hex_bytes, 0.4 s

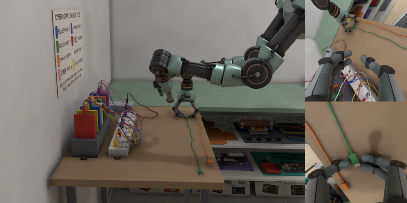R 171 539 1612, 0 100 0, -94 0 33, 22, tips 0 -20 129, 12 19 130, -12 19 130. L 59 351 1326, 12 69 71, 44 60 -66, 20, tips 0 19 146, 12 -18 147, -12 -18 147. Base. Camera 1398, 0 27 96, 100 -1 0

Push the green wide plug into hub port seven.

8027F5816800800800E3D8008327FF8007CD7FF8007BF801800800800800800800D7F800800800800800800800800800800800800
